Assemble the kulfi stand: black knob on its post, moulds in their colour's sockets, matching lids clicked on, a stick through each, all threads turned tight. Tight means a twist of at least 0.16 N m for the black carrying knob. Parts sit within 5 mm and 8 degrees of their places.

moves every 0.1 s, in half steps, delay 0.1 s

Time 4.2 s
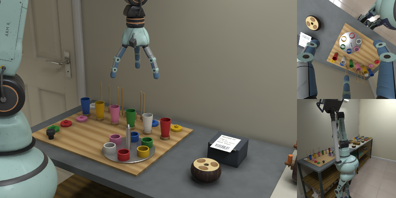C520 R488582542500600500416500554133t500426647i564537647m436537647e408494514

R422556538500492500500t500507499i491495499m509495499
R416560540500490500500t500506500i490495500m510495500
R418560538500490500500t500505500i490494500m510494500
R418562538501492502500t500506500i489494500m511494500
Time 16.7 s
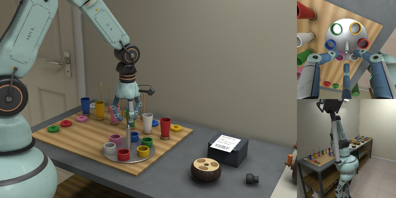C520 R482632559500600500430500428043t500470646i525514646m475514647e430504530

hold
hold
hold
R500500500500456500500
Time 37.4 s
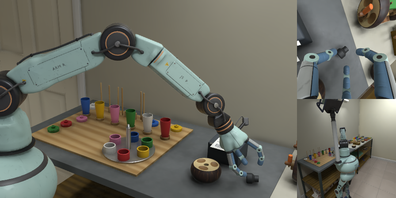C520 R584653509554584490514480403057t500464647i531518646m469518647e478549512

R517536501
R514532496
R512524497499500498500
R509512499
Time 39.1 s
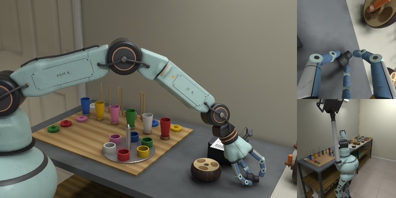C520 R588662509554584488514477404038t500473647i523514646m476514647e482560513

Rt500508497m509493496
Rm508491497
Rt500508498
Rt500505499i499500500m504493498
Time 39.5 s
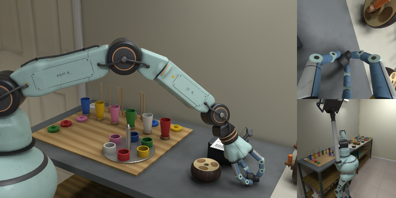C520 R588662509554584488514477404032t500475646i518510644m478515646e482560513

hold
hold
R500488500t500506498m505492498
R500478500501502502500
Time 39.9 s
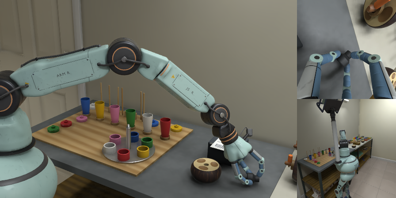C520 R588662509554584488514477404033t500474646i518510644m478514646e482560513

R501478497505502508500i499499500m505492497
R501484497511502517500i498499500m506492497
R500482500513502520500t500507498
R501472502513502520500i498499499
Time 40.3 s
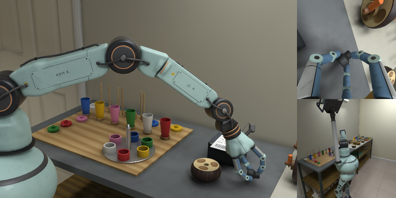C520 R588658508548587491514482403032t500474646i517510644m477514646e482559511

R501458502513502520500i498498499
R497450502513502520500m507492496
R492444503513502520500
R489436505513504520500t500508497i497498498m507491496
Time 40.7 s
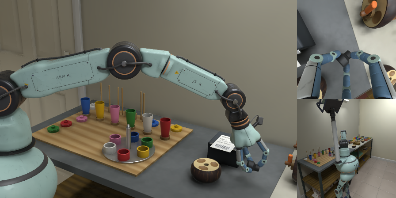C520 R587648509532595500514495401032t500474647i517510644m478513646e484563508

R479432509513504520500t500509497i496498498m508491496
R468432513511504521500
R455436519511502521500
R443444527512502523500
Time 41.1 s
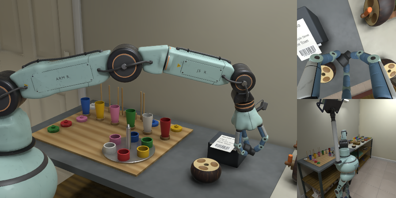C520 R583636511520598507511505401032t500474647i517510644m477513646e484563506

R432460532512504523500
R421476536511504521500
R412490540511504521500
R407496540510504522500
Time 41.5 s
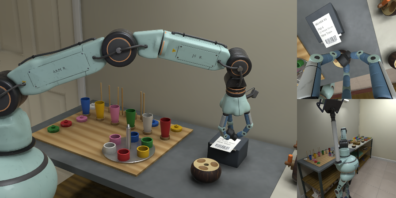C520 R568626518505599516507515401032t500474647i517510644m477513646e479549507

R405500542510504522500
R407502543511504524500
R407504543511502524500
R407504543510502522500
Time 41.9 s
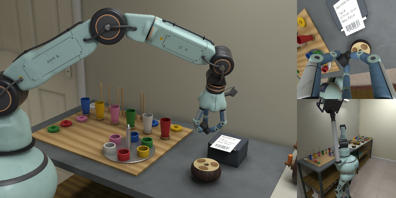C520 R545626529488596525500525403032t500474647i517510644m477513646e470533511

R408502542510504522500m507490496
R407502540511504524500
R409504539511502524500
R413504539508502523500
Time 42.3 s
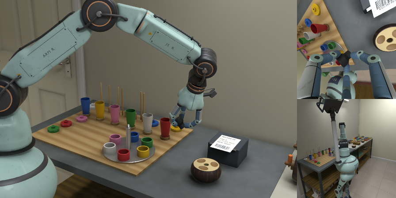C520 R525626538473591533493532405032t500474647i517510644m477513646e464526514

R415504538508504523500
R419504537510504522500
R423504535511502524500
R430504531508502523500
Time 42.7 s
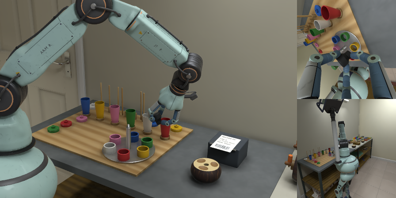C520 R506626547460582539485537408032t500474647i516510644m477513646e461523517

R436504529508502523500
R439506527508502523500
R449508523508502523500
R456508521510502522500
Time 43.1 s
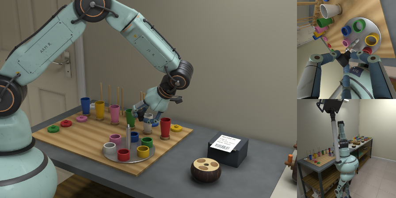C520 R492626554447572545477539411032t500474647i516510644m477513646e461523519

R465512515510502522500
R474514512508502523500
R484514508508500523500i497497498m507491497
R493510504509500521500
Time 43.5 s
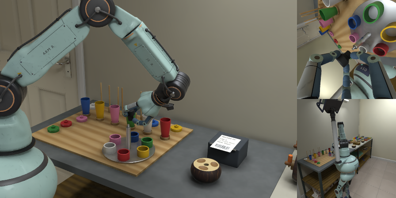C520 R485629557436559550469540414032t500474647i516510644m477513646e465529519

R498506501506500513500
Rt500508497i499498499m506492497
Rt500507498i501499500m505494498
hold
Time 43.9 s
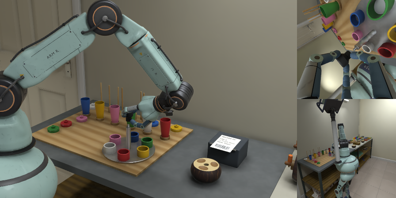C520 R484629558432552552466540415032t500474647i517510644m477513646e468532519

R499502498
R499508498502500503500i499500499m505492497
R498514501504500507500
R498514501503500505500
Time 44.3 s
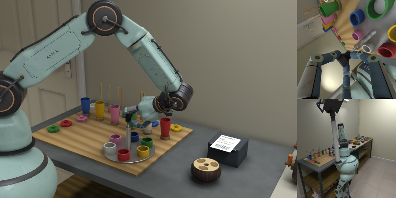C520 R484631558431550552465541415033t500474647i517510644m476513647e469534519

R500512500t500507497i499500500m507492497
R500510500
R500510500
R500510500i498499499m508491496
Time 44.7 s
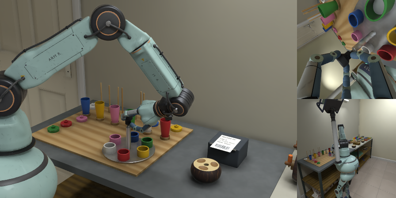C520 R483633558430549553465541416032t500475646i517510644m476514647e471536519

R500510500
R500508500
R500506500i497499499
R500504500t500508497
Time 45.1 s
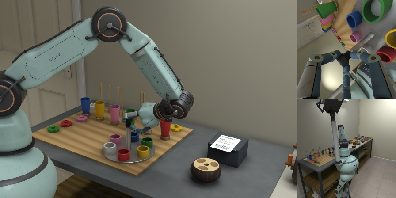C520 R484635558431549553465541416032t500474646i517510644m477513646e471537519

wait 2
Rt500504499i499499500m504496499
Rt500501500i500501500m501500500
Rt500498500i502501500m498501500
Rt500496500i504502500m496502500
Rt500493499i508505501m494503499
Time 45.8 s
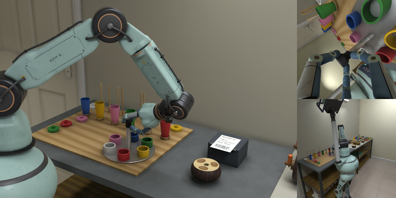C520 R484635558431549553465541416037t500471647i518511644m475514647e471537519

Rt500493500i509505502m495503500
Rt500497500i508504502m498502500
hold
R500498500496500493500i503502501
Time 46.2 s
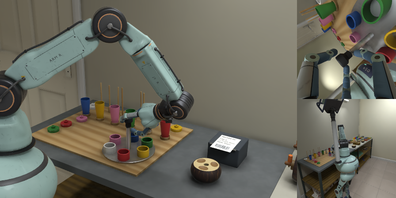C520 R484635558430549553465541416051t500466647i527516646m471517647e471537519

R500494500486500483500
R498490501481500474500
R497490502480500472500
R497490502478500474500
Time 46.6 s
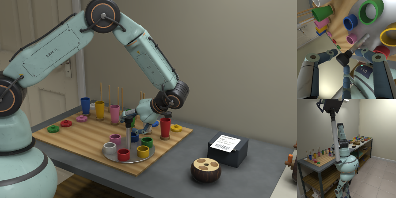C520 R484634558440565546471536411052t500466647i529517646m471517647e464527521

R497490502477500472500
R496492505479500471500
R495492503480500472500
R495492503478500474500
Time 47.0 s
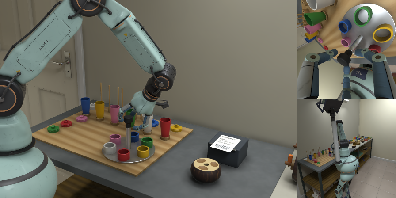C520 R483633558456583534478526406052t500466647i529517646m471517647e453517524

R493494504477500472500
R493494504479500471500
R493494504480500472500
R493496504478502474500
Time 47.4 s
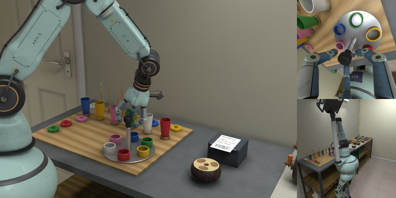C520 R483632559475595519482515403052t500466647i529517646m471517647e441509527

R494496506477500472500
R493496504477500472500
R493498504480500472500
R495500503484500479500
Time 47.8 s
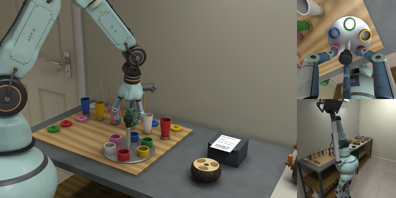C520 R482632559495600503484503401052t500466647i529517646m471517647e432505529

R497500502
R500500500498500497500
hold
hold
